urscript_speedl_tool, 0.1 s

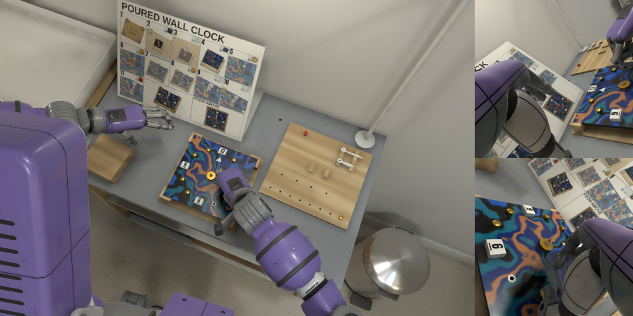R -24 989 317, -5 99 13, -37 -14 92, 14, tips 18 26 110, 17 66 108, 6 44 74, -10 40 66. L -222 894 441, 36 93 12, -88 37 -29, 96, tips 15 9 124, 21 -102 125, 4 -102 125, -12 -103 122. Base. Camera 1033, 0 92 38, 100 0 0

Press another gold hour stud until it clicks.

speedl(in_tool([-0.124, -0.074, -0.086, 0.05, 0.00, 0.13]), a=5) # right
rq_move(221) # right
set_thumb([-0.001, 0.022, -0.019]) # right
set_index([0.000, 0.000, 0.000]) # right
set_middle([0.000, 0.000, 0.000]) # right
set_ring([0.000, 0.000, 0.000]) # right
speedl(in_tool([0.000, 0.000, 0.000, 0.00, 0.00, 0.00]), a=5) # left
rq_move(0) # left
set_thumb([0.000, 0.000, 0.000]) # left
set_index([0.000, 0.000, 0.000]) # left
set_middle([0.000, 0.000, 0.000]) # left
set_ring([0.000, 0.000, 0.000]) # left
set_base([0.000, 0.000, 0.00])
